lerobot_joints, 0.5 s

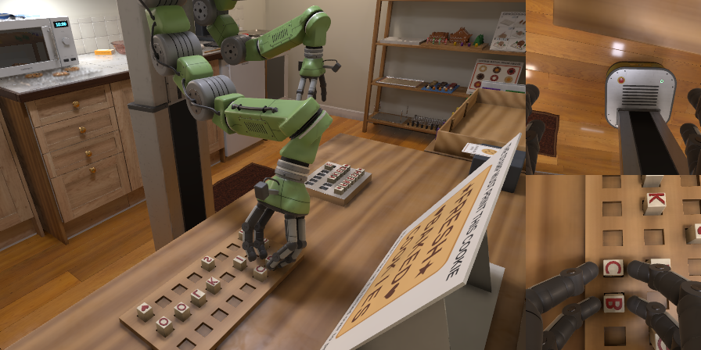R joints 22 15 34 51 116 113 -53, 526 -503 42, -8 -46 -88, -99 16 0, 24, tips 18 -20 146, 18 20 147, -18 20 146, -18 -20 147. L joints -4 -59 89 86 114 155 -153, 344 181 127, 0 0 -100, 0 -100 0, 126, tips 18 74 147, 18 -74 147, -18 -74 147, -18 74 147. Torso joints 770. Base. Camera 773 -978 486, -42 78 -46, 89 46 -2
{"right_j1.pos": 22.3, "right_j2.pos": 15.1, "right_j3.pos": 33.6, "right_j4.pos": 51.0, "right_j5.pos": 115.6, "right_j6.pos": 113.3, "right_j7.pos": -53.1, "right_grip.pos": 19, "right_thumb_x.pos": 18.4, "right_thumb_y.pos": -20.3, "right_thumb_z.pos": 146.2, "right_index_x.pos": 18.4, "right_index_y.pos": 20.1, "right_index_z.pos": 146.7, "right_middle_x.pos": -18.4, "right_middle_y.pos": 20.0, "right_middle_z.pos": 146.5, "right_ring_x.pos": -18.4, "right_ring_y.pos": -20.3, "right_ring_z.pos": 146.8, "left_j1.pos": -3.5, "left_j2.pos": -58.8, "left_j3.pos": 88.6, "left_j4.pos": 85.5, "left_j5.pos": 114.0, "left_j6.pos": 154.9, "left_j7.pos": -152.5, "left_grip.pos": 100, "left_thumb_x.pos": 18.4, "left_thumb_y.pos": 74.0, "left_thumb_z.pos": 146.6, "left_index_x.pos": 18.4, "left_index_y.pos": -74.1, "left_index_z.pos": 146.5, "left_middle_x.pos": -18.4, "left_middle_y.pos": -74.1, "left_middle_z.pos": 146.5, "left_ring_x.pos": -18.4, "left_ring_y.pos": 74.1, "left_ring_z.pos": 146.5, "t1.pos": 769.7, "forward.pos": 0.0, "left.pos": 0.0, "turn_left.pos": 0.0}

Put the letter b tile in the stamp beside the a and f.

{"right_j1.pos": 22.3, "right_j2.pos": 15.1, "right_j3.pos": 33.2, "right_j4.pos": 51.0, "right_j5.pos": 116.0, "right_j6.pos": 112.7, "right_j7.pos": -52.7, "right_grip.pos": 6, "right_thumb_x.pos": 18.4, "right_thumb_y.pos": -12.2, "right_thumb_z.pos": 147.2, "right_index_x.pos": 18.4, "right_index_y.pos": 10.4, "right_index_z.pos": 146.8, "right_middle_x.pos": -18.4, "right_middle_y.pos": 16.1, "right_middle_z.pos": 146.7, "right_ring_x.pos": -18.4, "right_ring_y.pos": -16.1, "right_ring_z.pos": 147.0, "left_j1.pos": -3.5, "left_j2.pos": -58.8, "left_j3.pos": 88.7, "left_j4.pos": 85.5, "left_j5.pos": 114.0, "left_j6.pos": 154.9, "left_j7.pos": -152.5, "left_grip.pos": 100, "left_thumb_x.pos": 18.4, "left_thumb_y.pos": 74.0, "left_thumb_z.pos": 146.6, "left_index_x.pos": 18.4, "left_index_y.pos": -74.1, "left_index_z.pos": 146.5, "left_middle_x.pos": -18.4, "left_middle_y.pos": -74.1, "left_middle_z.pos": 146.5, "left_ring_x.pos": -18.4, "left_ring_y.pos": 74.1, "left_ring_z.pos": 146.5, "t1.pos": 769.6, "forward.pos": -0.1, "left.pos": 0.0, "turn_left.pos": 0.0}
